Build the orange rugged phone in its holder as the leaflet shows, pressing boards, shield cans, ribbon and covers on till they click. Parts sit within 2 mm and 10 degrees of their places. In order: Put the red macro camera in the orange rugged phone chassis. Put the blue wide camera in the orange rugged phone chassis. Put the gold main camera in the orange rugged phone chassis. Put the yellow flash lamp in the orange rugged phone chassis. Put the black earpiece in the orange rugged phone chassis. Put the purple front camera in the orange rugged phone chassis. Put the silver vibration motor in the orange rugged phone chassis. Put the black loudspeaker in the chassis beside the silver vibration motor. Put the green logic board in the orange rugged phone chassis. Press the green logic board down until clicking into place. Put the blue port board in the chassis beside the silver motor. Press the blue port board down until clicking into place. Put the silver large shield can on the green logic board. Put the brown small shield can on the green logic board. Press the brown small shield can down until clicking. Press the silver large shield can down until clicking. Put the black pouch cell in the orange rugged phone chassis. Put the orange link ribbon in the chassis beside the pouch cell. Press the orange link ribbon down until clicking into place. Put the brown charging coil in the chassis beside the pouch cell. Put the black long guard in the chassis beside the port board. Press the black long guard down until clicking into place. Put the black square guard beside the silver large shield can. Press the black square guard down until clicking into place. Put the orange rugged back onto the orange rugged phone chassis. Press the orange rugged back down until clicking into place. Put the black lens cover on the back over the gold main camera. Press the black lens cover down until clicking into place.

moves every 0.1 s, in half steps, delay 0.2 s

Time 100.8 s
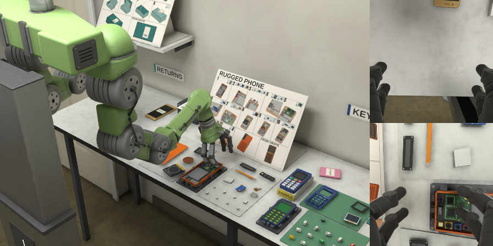C530 R530756625531595499440519422075t518455646i518546647m482545646r482455647e472700558 L423728704500600500576500435126t518574647i518426647m482426647r482574647e396676633

R500512497
R500520497
R500528497
R498538496
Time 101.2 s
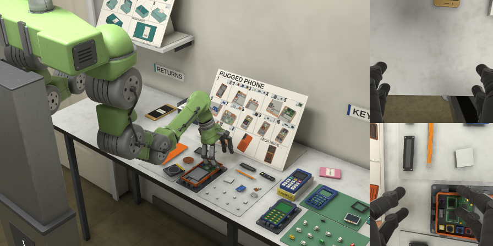C530 R530758625533595499440520422075t518454646i518546647m482545646r482455647e472701558 L423728704500600500576500435126t518574647i518426647m482426647r482574647e396676633

R498544496m500500503
R498542496
R498536496m500500505
R498524496m500501506
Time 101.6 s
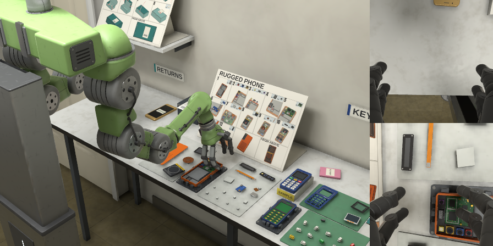C530 R530759625531595499441519422075t518454646i518546647m482546643r482455647e473700560 L423727703500600500576500435126t518574647i518426647m482426647r482574647e396676633

R498506496m500501506
R498482496
R498464496
R500462497
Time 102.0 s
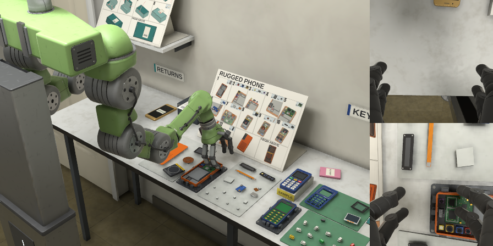C530 R530758625530595498440517422075t518454646i518546647m482545647r482455647e473700560 L423728704500600500576500435126t518574647i518426647m482426647r482574647e396676633

Rm500499498
hold
R498500496
hold
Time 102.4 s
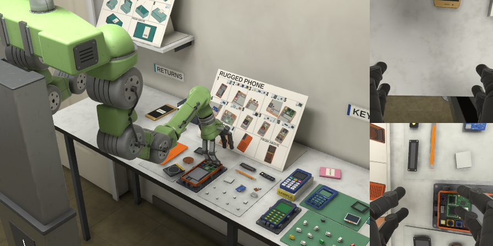C530 R530753625532595499440520422075t518454646i518546647m482545648r482455647e472700558 L423728704500600500576500435126t518574647i518426647m482426647r482574647e396676633

hold
hold
hold
hold
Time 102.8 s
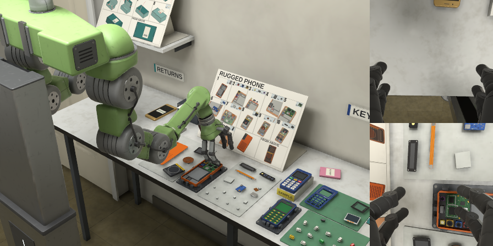C530 R530753625533595499440520422075t518454646i518546647m482545647r482455647e472700558 L423728704500600500576500435126t518574647i518426647m482426647r482574647e396676633

hold
R503498491500508500500t500506495i500494495m500495495r500505495
R505498486500518503500t500510490i500489487m500489487r500511487
R509500476500530506500t500512486i500487485m500488485r500512485
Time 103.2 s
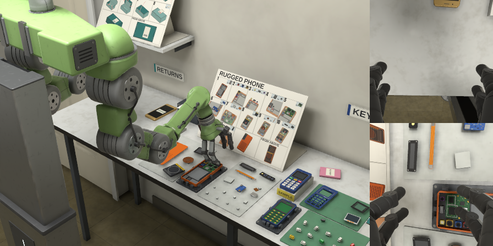C530 R530753625533594499440520423075t518455646i518545646m482545647r482455647e472700558 L423728704500600500576500435126t518574647i518426647m482426647r482574647e396676633

R512500467499542507500t500510489i500489489m500490489r500511489
R516498457500554508500t500507494i500490495m500490495r500510495
R517498450500564508500i500490499m500490499r500510499
R518500446502568510500t500503499i500495499m500494499r500506499
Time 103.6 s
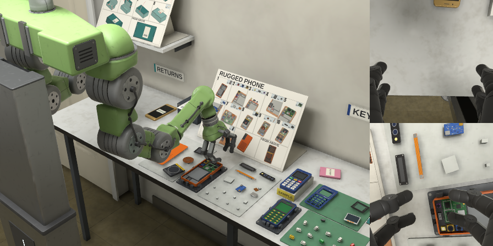C530 R532753620528596492422517440044t518469632i518529631m482530632r482470631e473699559 L423728704500600500576500435126t518574647i518426647m482426647r482574647e396676633

R518498446502570510500t500505500i500495500m500494500r500505500
R519498444505570510500t500506500r500503500
R519500444506570508500t500502500i500499500m500499500r500501500
R519502444506568508500t500503499i500496498m500496498r500504498
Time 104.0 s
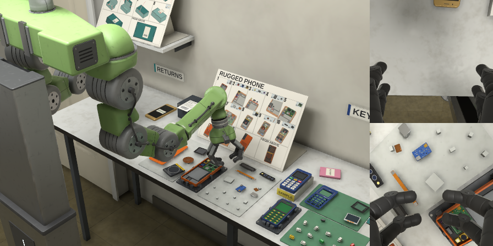C530 R535753608514597483402512484031t518475631i518522630m482521631r482478631e478698559 L423728704500600500576500435126t518574647i518426647m482426647r482574647e396676633

R519506444507568507500t500503500i500499500m500499500r500501500
R519522444509568505500t500501499i500497499m500497499r500503499
R516538444509568505500t500501500i500501501m500501501r500499501
R517540450507560504500t500501500
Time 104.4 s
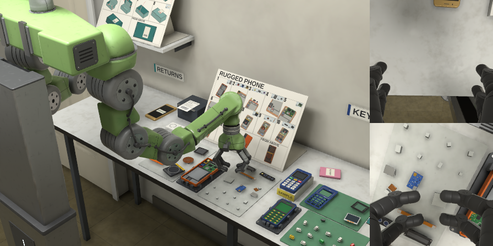C530 R539754597501599484406506534024t518479630i518519630m482519630r482481630e482698555 L423728704500600500576500435126t518574647i518426647m482426647r482574647e396676633

R513534460506548503500
R509524470506534500500m500501500
R505518480503524500500
R502508489503512500500
